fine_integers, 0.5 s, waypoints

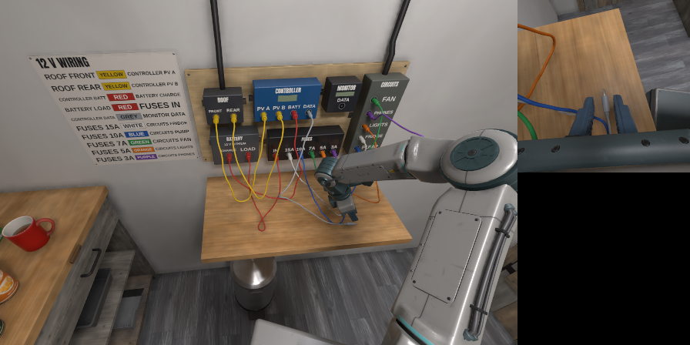R 561 -18 924, 10 -52 -85, -98 -21 1, 26. Base. Head 15 43. Camera 4 171 1576, 71 18 -68, 25 -97 0
56074,-1843,92446,21155,-17149,5993,2554,0,0,0,2536,7506

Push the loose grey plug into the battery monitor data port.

55724,-1903,87676,21716,-16651,6133,2054,-2,-1,2,2532,7506
